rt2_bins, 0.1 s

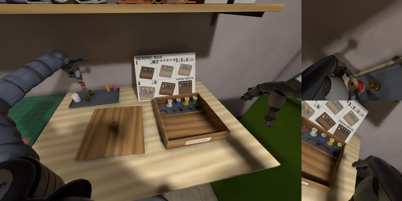R 494 -225 1036, 0 0 -100, 94 34 0, 96, tips 15 -12 123, 21 106 124, 4 106 125, -13 107 122, -28 104 102. L 546 668 930, 0 1 -100, -71 -70 -1, 14, tips 15 -26 124, 16 -65 126, 7 -45 63, -10 -42 56, -22 -42 51. Base. Head 20 42. Camera 129 29 1309, 70 25 -67, 34 -94 0

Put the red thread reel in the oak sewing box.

0 128 128 128 128 128 128 0 128 128 128 128 128 128 128 128 128 128 128 128 128 128 128 128 110 129 128 127 122 255 128 128 128 128 128 128 128 128 128 128 128 128 128 128 128 128 128 128 128 128
